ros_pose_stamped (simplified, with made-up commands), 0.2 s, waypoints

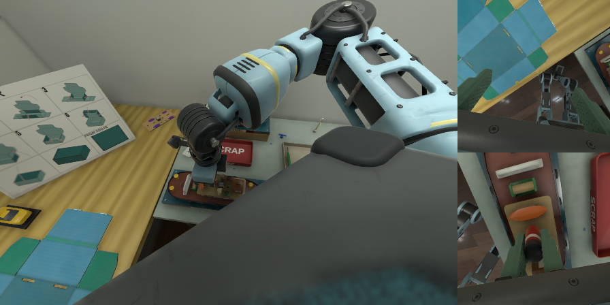R 363 -103 106, 0 0 -100, 76 -65 0, 20. L 399 297 402, 0 0 -100, 0 -100 0, 110. Base. Head -32 54. Camera 169 -39 516, 49 -31 -81, -54 -84 0
right_pose: {position: {x: 0.3632, y: -0.1033, z: 0.1060}, orientation: {x: -0.908, y: -0.419, z: -0.001, w: 0.001}}
right_gripper: {position: 0.0197}
left_pose: {position: {x: 0.3988, y: 0.2971, z: 0.4023}, orientation: {x: 1.000, y: 0.000, z: 0.001, w: 0.001}}
left_gripper: {position: 0.1100}
base: {forward: 0.0000, left: 0.0000, turn_left: 0.000}
head: {pan: -0.566, tilt: 0.950}

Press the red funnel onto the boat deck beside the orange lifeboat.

right_pose: {position: {x: 0.3631, y: -0.1021, z: 0.0941}, orientation: {x: -0.919, y: -0.395, z: 0.006, w: 0.002}}
right_gripper: {position: 0.0151}
left_pose: {position: {x: 0.3989, y: 0.2971, z: 0.4022}, orientation: {x: 1.000, y: 0.000, z: 0.001, w: 0.001}}
